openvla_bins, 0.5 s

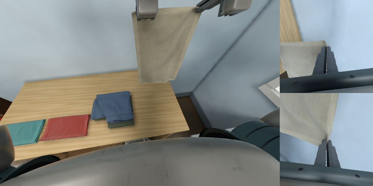R 236 -333 362, -10 -38 92, -8 -92 -39, 4. L -2 -307 344, -10 -38 92, -8 -92 -39, 3. Base. Head -9 57. Camera 1524, 0 -54 -84

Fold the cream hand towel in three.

128 128 127 128 128 128 3 128 128 128 128 128 128 12 128 128 128 128 128
